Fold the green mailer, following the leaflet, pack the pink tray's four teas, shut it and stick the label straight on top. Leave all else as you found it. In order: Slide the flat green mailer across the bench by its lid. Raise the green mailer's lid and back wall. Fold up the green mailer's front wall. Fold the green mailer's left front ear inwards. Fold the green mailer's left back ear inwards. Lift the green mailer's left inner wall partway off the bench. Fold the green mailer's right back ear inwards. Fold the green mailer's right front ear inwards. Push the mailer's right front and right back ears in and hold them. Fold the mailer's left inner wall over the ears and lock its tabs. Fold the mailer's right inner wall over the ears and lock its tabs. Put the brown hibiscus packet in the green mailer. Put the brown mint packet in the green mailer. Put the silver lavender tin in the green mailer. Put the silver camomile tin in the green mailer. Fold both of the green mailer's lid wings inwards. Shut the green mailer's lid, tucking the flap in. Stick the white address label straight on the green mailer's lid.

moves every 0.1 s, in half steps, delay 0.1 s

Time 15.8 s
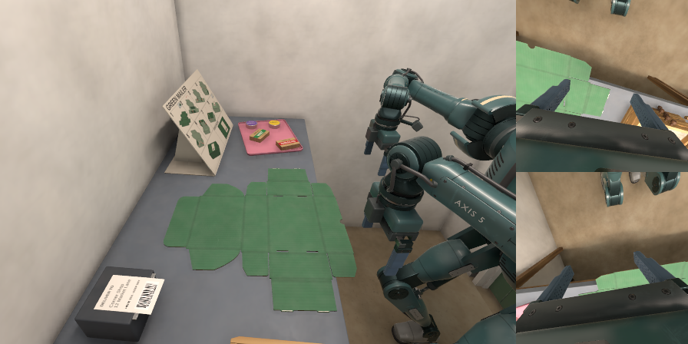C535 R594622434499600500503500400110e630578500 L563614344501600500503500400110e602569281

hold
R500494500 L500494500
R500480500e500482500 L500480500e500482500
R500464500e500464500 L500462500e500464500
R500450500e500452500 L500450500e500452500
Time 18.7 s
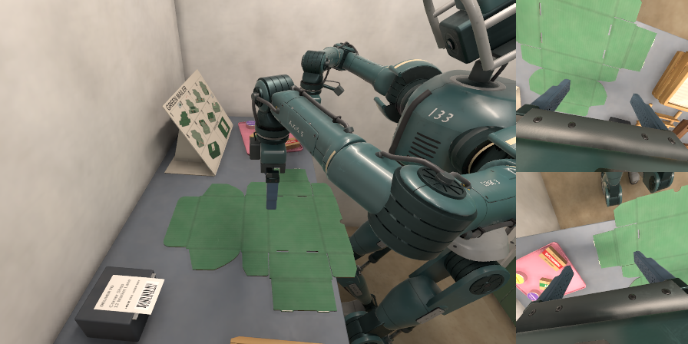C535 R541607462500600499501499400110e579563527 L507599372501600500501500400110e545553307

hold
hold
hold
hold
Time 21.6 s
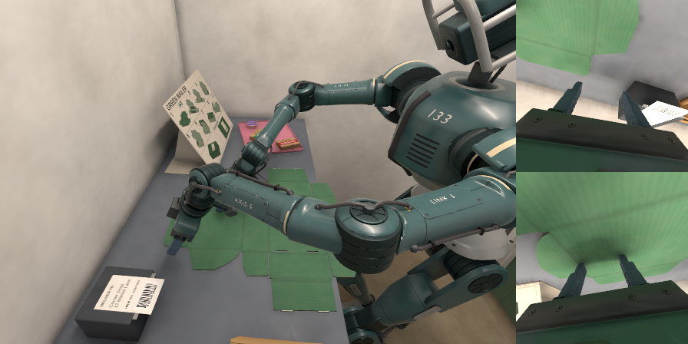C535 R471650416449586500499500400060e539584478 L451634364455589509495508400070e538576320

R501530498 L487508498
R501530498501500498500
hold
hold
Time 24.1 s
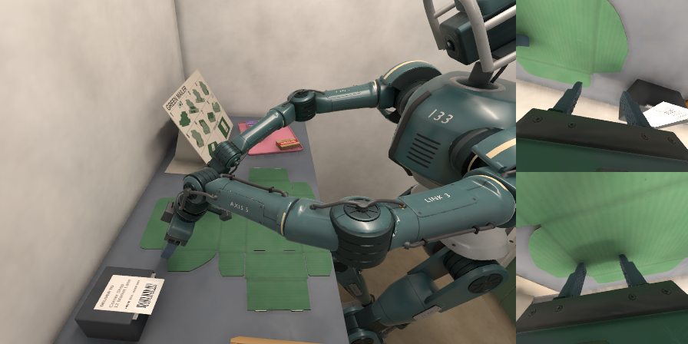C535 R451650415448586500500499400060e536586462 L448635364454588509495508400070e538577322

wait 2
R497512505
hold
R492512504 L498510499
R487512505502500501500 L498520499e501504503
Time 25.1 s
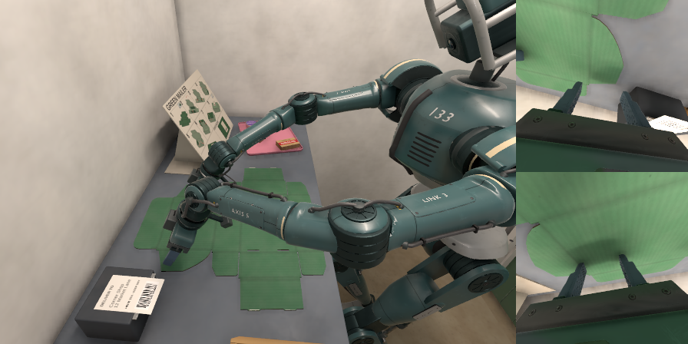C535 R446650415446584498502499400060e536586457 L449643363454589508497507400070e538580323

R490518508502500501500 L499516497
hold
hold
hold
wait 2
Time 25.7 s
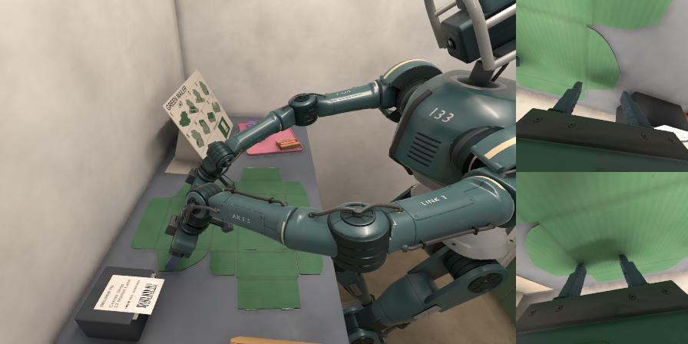C535 R445650415445584498503499400060e536587456 L449644362454588508498508400070e538581322

hold
L499502502
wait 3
R498520506 L497514501
R498522506 L497524501501498498500
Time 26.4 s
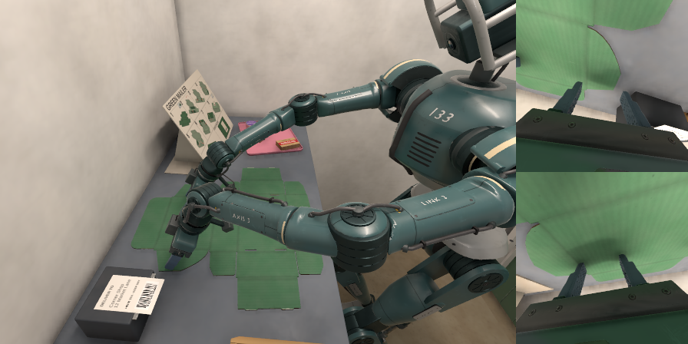C535 R445650415445583498503499400060e536587456 L449645363454588508498508400070e538581322

L497532501
R498524506 L497530501
L497526501
L497524501
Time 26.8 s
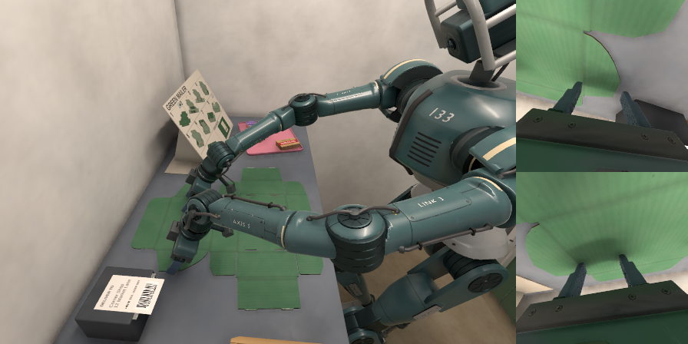C535 R445650415445583498503499400060e536587456 L449650363454589508498508400070e538584324

L496524499
L497522501
L497518501
hold
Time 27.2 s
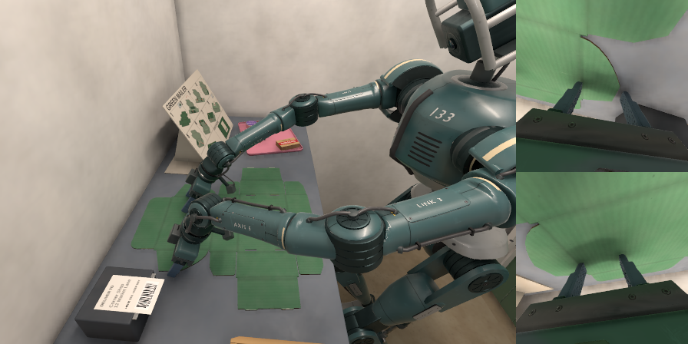C535 R445650415444583498503499400060e536587456 L449652363454588507499507400070e538585325

L497518501501500498500
hold
hold
L495510511
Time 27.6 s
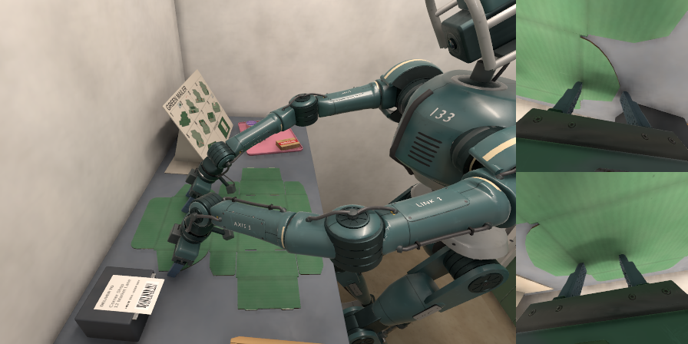C535 R445650415444583498503499400060e536587456 L449652363454588506499507400070e538585325

L494502520
L492502529
L496502524
L498500521
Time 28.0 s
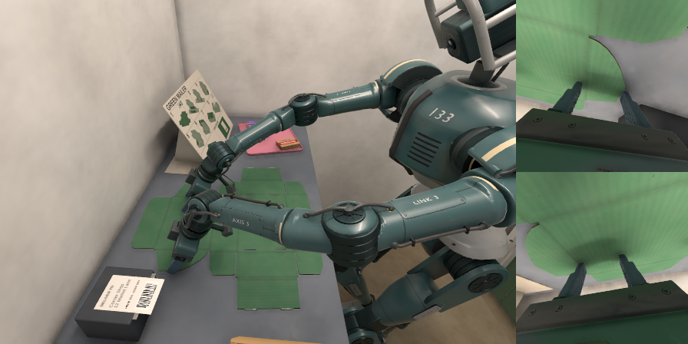C535 R445650415445583498502500400060e536587457 L448652365454589506500507400071e538585328

L499496519
L499488516
L499478516
L499468523
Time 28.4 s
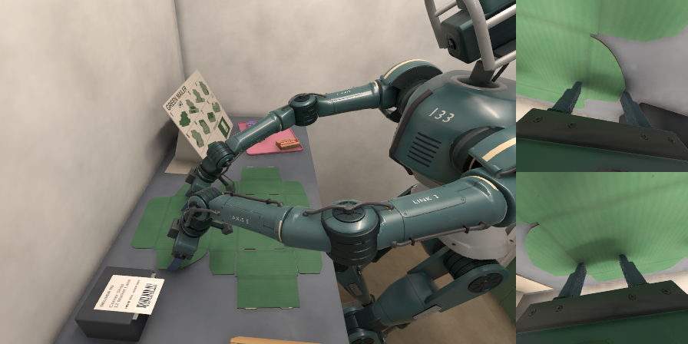C535 R444650416444583498503500400060e536587457 L448649366454589506500506400071e537584328

L499460530
L500458539e494474508
L499460540e494472513
L499472519
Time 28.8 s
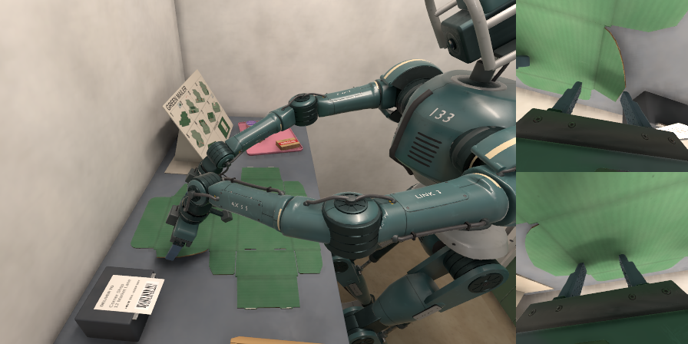C535 R444650416444583498503500400060e536587457 L448640370454589506499506400071e536579329

L500490490
R501524503 L500522461
L498550453
L498566467
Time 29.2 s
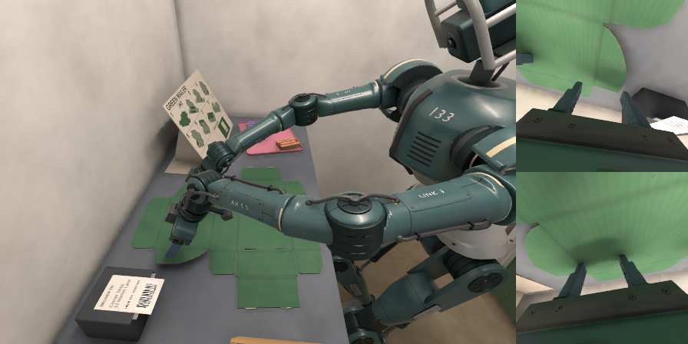C535 R444650416444583498503500400060e536587456 L449643365454589507499508400070e538580325

L496560485
L497540508
L496514519
L497486522
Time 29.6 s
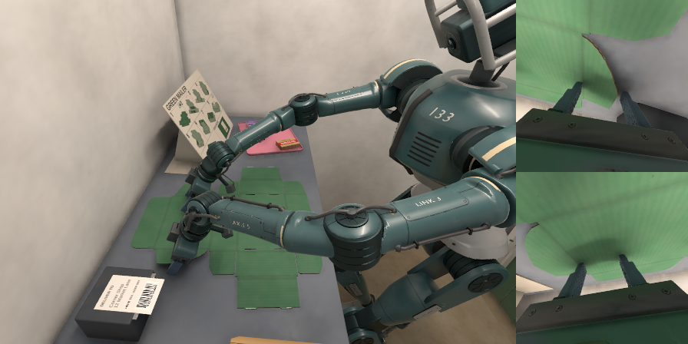C535 R444650416444583498503500400060e536587456 L449651364454589508499508400070e538585326

L497468522
L496462527
L497468529500500500482
L498484525498500499500
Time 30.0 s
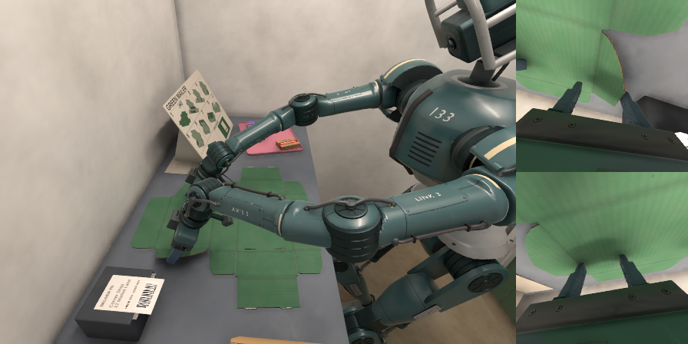C535 R444650416444583498503500400060e536587456 L448645368454589507499508400071e537582328

L499500516496500499467
L499512512496498499500
L499514509496498499468
L497514508497498498500
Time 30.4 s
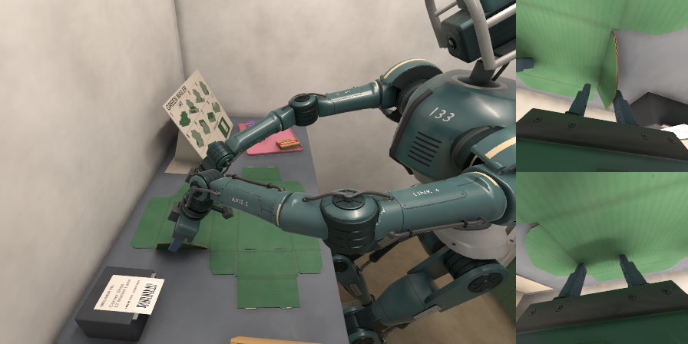C535 R444650416444583498503500400060e536587456 L448643371454589504501505400037e537581330

L498514506496498499468
L498512506494498498500
L499512504494498498500
L498508503
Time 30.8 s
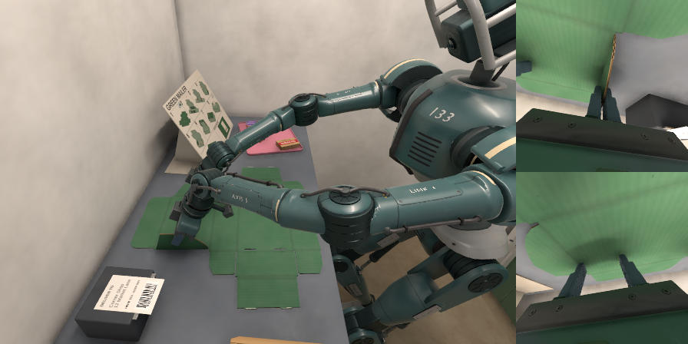C535 R444650416444583498503499400060e536587456 L448644373454589500502501400003e536581335

hold
hold
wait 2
R501494503
R503470502502502497530
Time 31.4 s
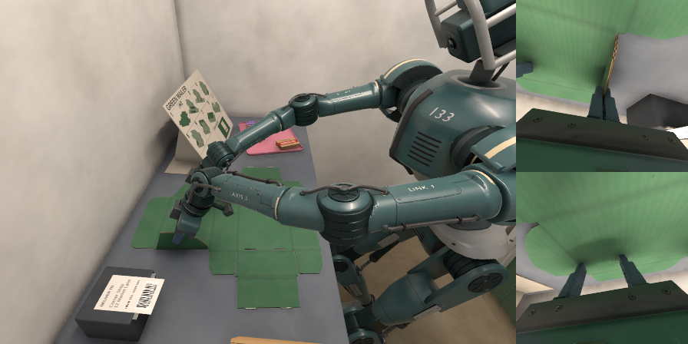C535 R444650416445583498503500400060e536587456 L448644373454589499502501400002e536581335

R512464501
R530476499499500502500
R560488497
R583486496501500503500
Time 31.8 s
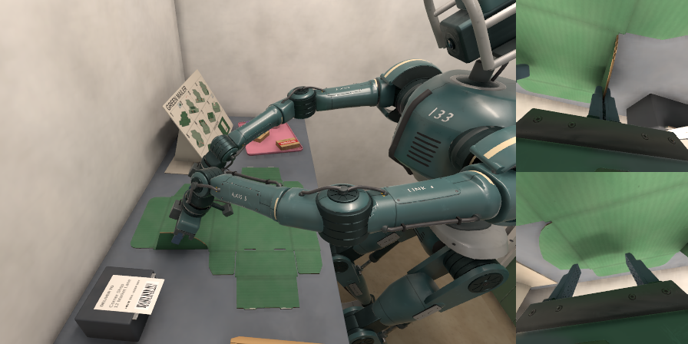C535 R451644416445583498502500400090e536582466 L448644373454589499502501400002e536581334

R598484494501500503500
R604486493499500504500
R607490496499500504500
R607498496501500503500
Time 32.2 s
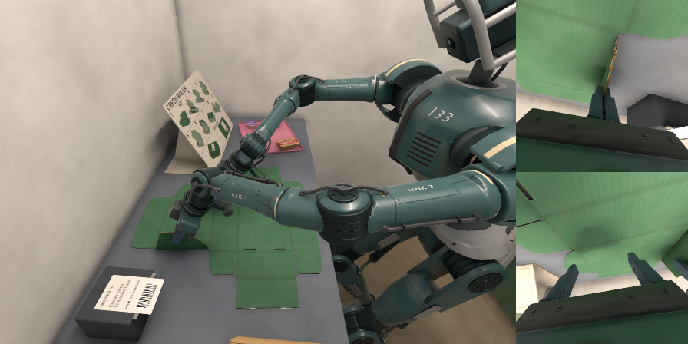C535 R472641415442581498502500400090e539579481 L448644373454589499502501400002e536581335

R608504498501500503500
R607510500501500503500
R607516500501500503500
R604520501501500503500
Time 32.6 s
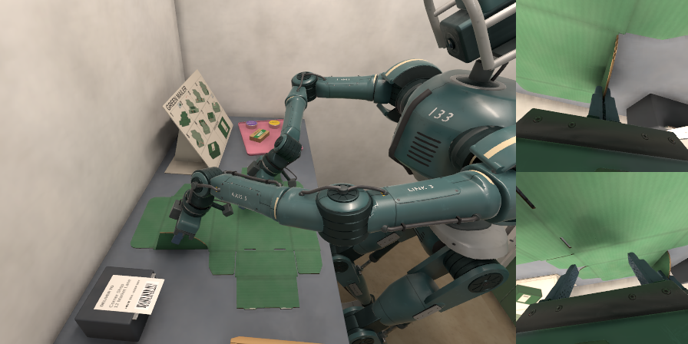C535 R494642415440580498503500400090e542580488 L448644373454589499502501400002e536581335

R601522501501500503500
R594522501
R570518500
R545512502
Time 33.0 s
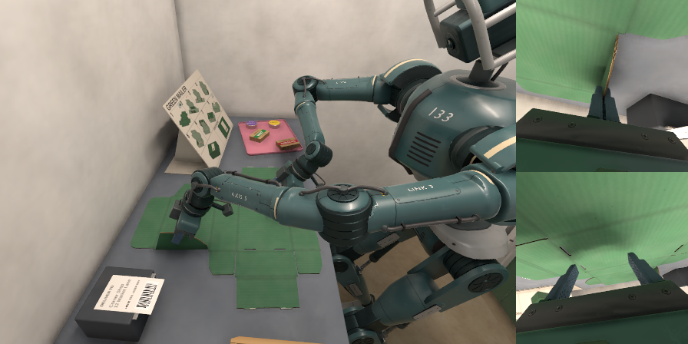C535 R513646415438579498503500400090e544584490 L448644373454589499502501400002e536581335

R522516500
R507522500 L501506496
R500526500 L508488496e500484486
R500526500 L517466497e499470473
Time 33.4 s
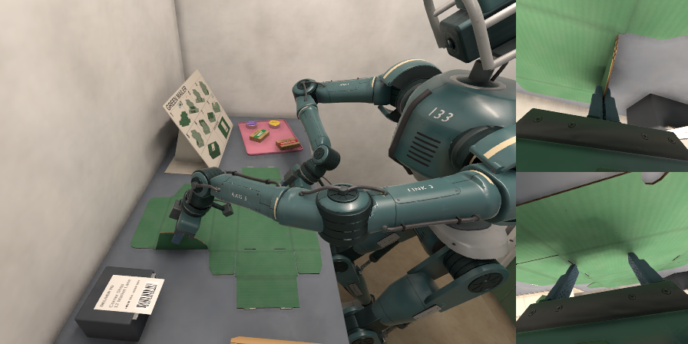C535 R516650416438579498503500400090e544586489 L449644373454589499503500400002e536580333

R500518500 L532438500e500458457
L549424502499500497500e508448442
L569418506500500500500
L583420506500502507500
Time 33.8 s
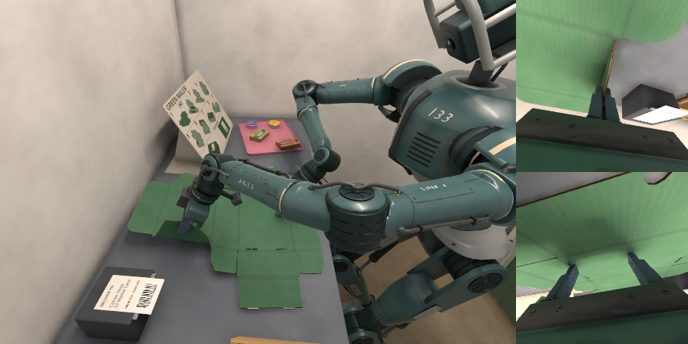C535 R516650415438578498503499400090e544587490 L455632372451587498504500400003e537573326

L598436506500502510500
L604446508501502513500
L611462508501504513500e528470441
L614478507501504513500
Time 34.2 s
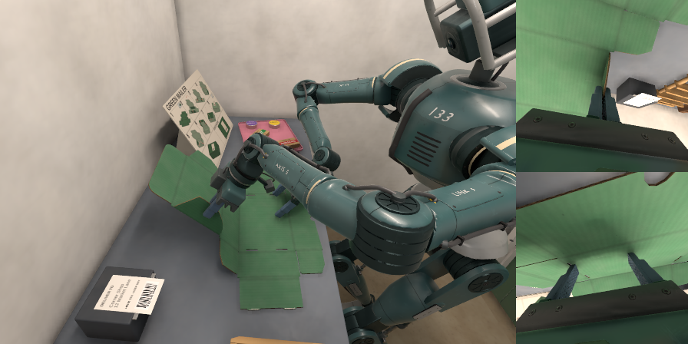C535 R516650415438578497503499400090e544587490 L473618373440580497504500400003e541565311

L616496507499502512500
L616514507499502512500
L615534506500502510500e506516487
L610552505500504510500e500530500
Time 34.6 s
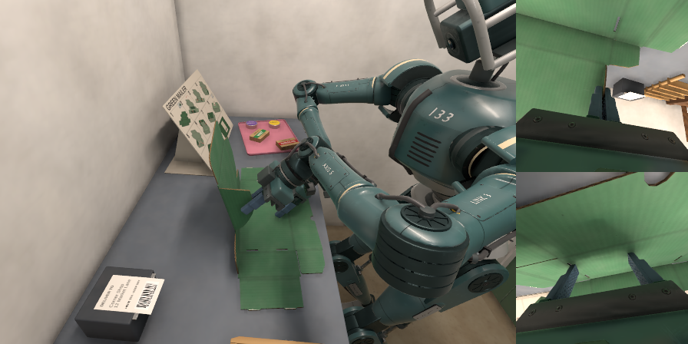C535 R516650415438578497503499400090e544587490 L499618373428569497504500400003e546564302

L600570505500502510500e490546510
L589586505500502510500e488564521
L575598503500502510500e489576531
L561602503500502507500e492580529
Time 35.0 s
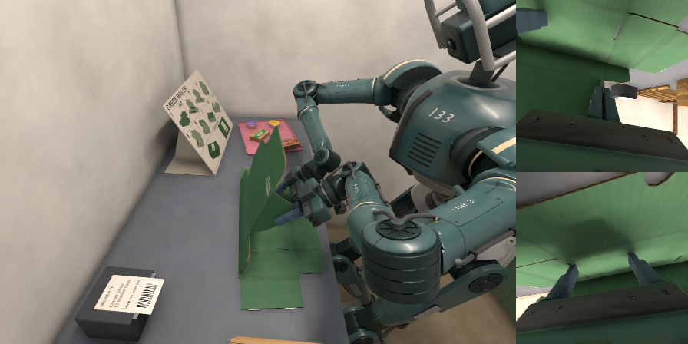C535 R516650415437578497503499400090e544587489 L517631374418557497504499400003e543576307

L537576503502502501500e499556516
L509534501502502494500e503516499
L480484501501502484500e506472477
L461452500502502479500e508440464
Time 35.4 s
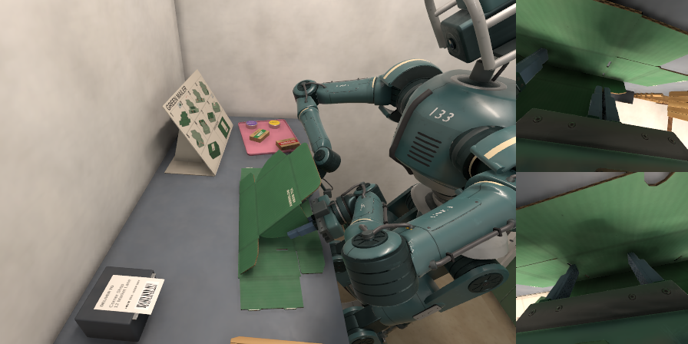C535 R516650415437578497503499400090e544587489 L521637374418557497504499400003e543581309

L451444501502502482500
L454448500502502489500
L456452501502502494500
L452450499501500498500
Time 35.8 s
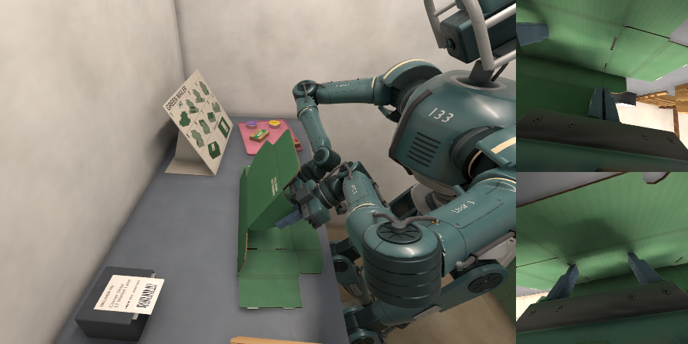C535 R516650415437578498502499400090e544587489 L513628374426567498503499400003e544572304

L447456500503500499500
L443464498501500498500e505474496
L441470498501500498500e503474499
L436470498501498498500
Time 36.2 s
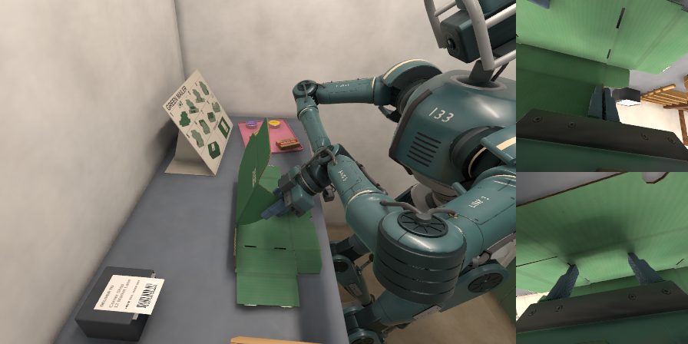C535 R516649415437578499501499400090e544587489 L502620374432573499502500400003e546564302

L417472497501498496500
L406480496501498491527
L430488493
L474502499
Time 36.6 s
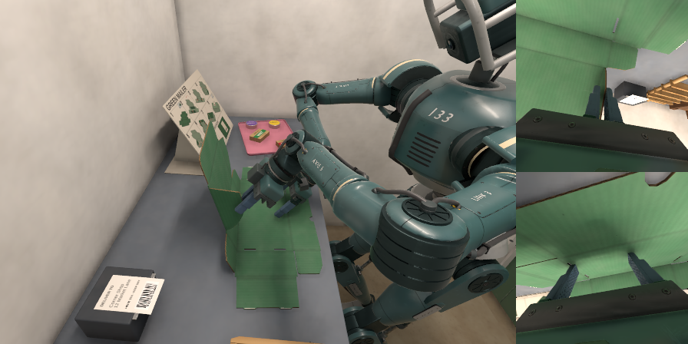C535 R516650415437578499502500400090e544587489 L487616373438578499503501400018e545562304

hold
hold
hold
L504500498
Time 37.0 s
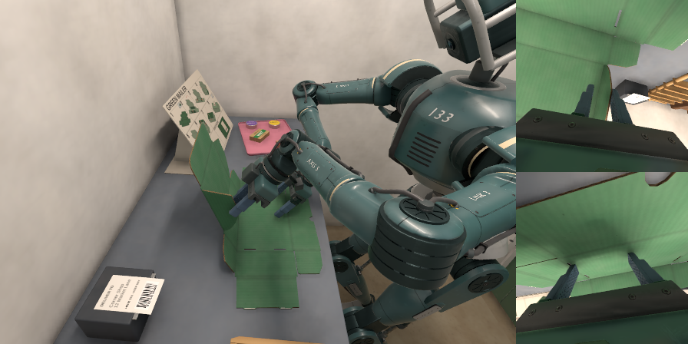C535 R516650415437578499502499400090e544587489 L487616374436577499503500400030e545562304

L527470489
L548442479e524462468
L538452483
hold
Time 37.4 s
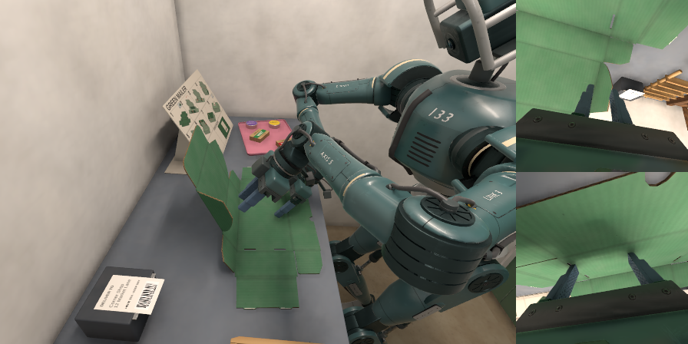C535 R516650415437578499502499400090e544587489 L494607371436577499503501400030e548557300

hold
L497502501
hold
hold
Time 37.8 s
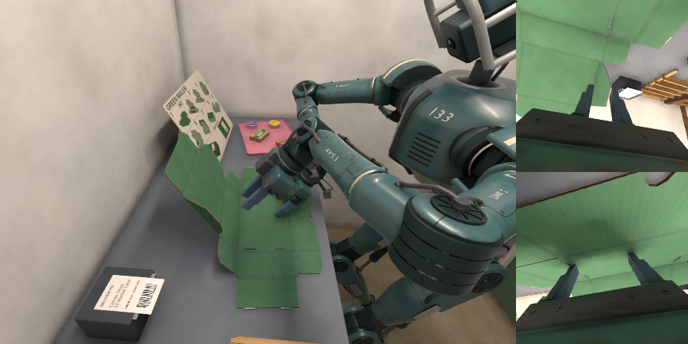C535 R516650415437578499502499400090e544587489 L494607371436577498503500400030e548557300

hold
L497500501
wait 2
L500502500
hold
R500504500 L502502497497504498540
R500480500 L510504490495512494540
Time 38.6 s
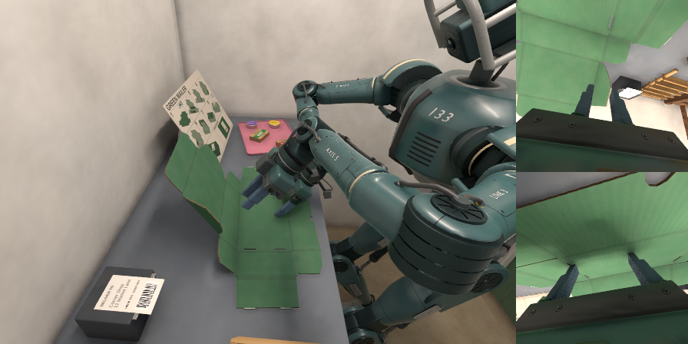C535 R516650415437578499502499400090e544587489 L494607371436577499503500400030e548557300

R498466499502498497520 L524508480491524492540
R493468495501498496500 L540512467486538488535
R486484495501500491500 L551518460480548484500
R478496493501500484500 L554522460478554483500
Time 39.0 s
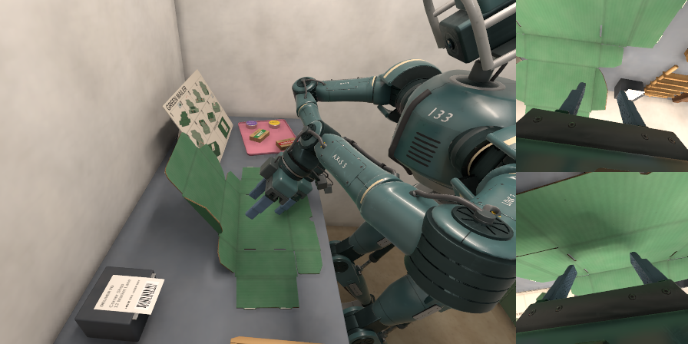C535 R516645415439580498503500400102e543584490 L499609367441581503486494401063e553557294

R473500489502500479500 L558526465477556480500
R467500487502500475500 L560528468477558480500
R463500487504502473500 L561534488477558480500e522498479
R461500486503502471500 L559544513476556481500e494496505
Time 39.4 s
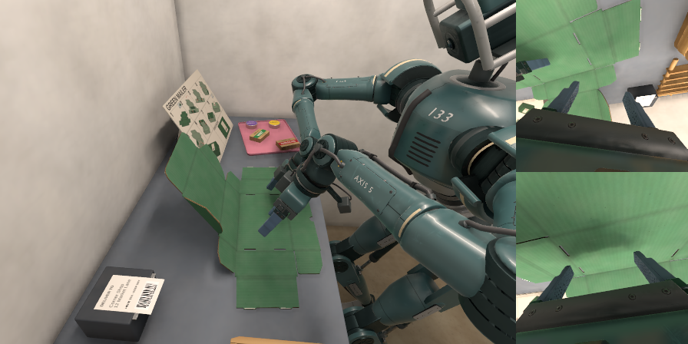C535 R510645413451587500503501400110e542581487 L511614359456589511448484416080e562558284

R462498484503500471500 L555552540476556481500e465496534
R463500487503500471500 L550556558477558480500
R463500487503502471500 L548558569477556480500
R461502486503502471500 L547558573478556483500
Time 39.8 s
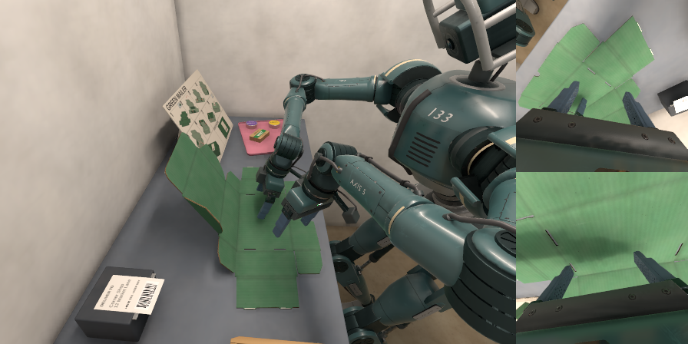C535 R502644410473596503502504400110e538579478 L523625368475596510414483452080e553558293

R463504487501500474500 L550560573478556483500
R468510490500500478500 L553560572479556481500
R472516495500500486500 L545566562484544484500
R478516497501500491500 L531572540491522492500
